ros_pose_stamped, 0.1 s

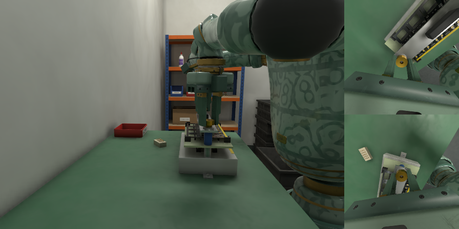R 389 -110 140, 0 0 -100, -90 -43 0, 29. L 405 113 140, 1 0 -100, -89 -46 0, 29. Base. Camera 498 654 249, 0 -99 -17, -100 0 0
right_pose: {position: {x: 0.3891, y: -0.1097, z: 0.1402}, orientation: {x: 0.845, y: -0.535, z: -0.001, w: 0.002}}
right_gripper: {position: 0.0286}
left_pose: {position: {x: 0.4052, y: 0.1134, z: 0.1397}, orientation: {x: -0.854, y: 0.521, z: -0.003, w: 0.000}}
left_gripper: {position: 0.0285}
base: {forward: 0.0000, left: 0.0000, turn_left: 0.000}

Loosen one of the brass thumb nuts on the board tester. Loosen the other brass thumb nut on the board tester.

right_pose: {position: {x: 0.3889, y: -0.1095, z: 0.1396}, orientation: {x: 0.952, y: -0.306, z: -0.004, w: 0.004}}
right_gripper: {position: 0.0000}
left_pose: {position: {x: 0.4047, y: 0.1126, z: 0.1392}, orientation: {x: -0.959, y: 0.282, z: -0.003, w: 0.001}}
left_gripper: {position: 0.0000}
base: {forward: -0.0002, left: -0.0001, turn_left: 0.000}
